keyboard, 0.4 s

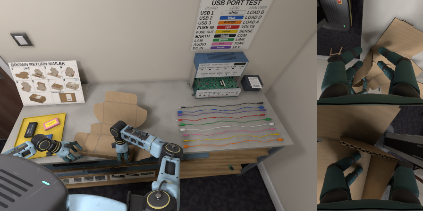R -171 973 344, 4 94 -33, 10 -33 -94, 37, tips 19 -27 130, 19 26 131, -19 24 131, -19 -26 131. L -435 955 359, 41 91 11, -25 0 97, 33, tips 18 25 131, 19 -25 131, -19 -25 131, -19 26 131. Base. Camera 1849, 2 80 60, 100 -3 0

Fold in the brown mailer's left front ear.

R> x1 L> a22 f8 w71 k3 q4 j8
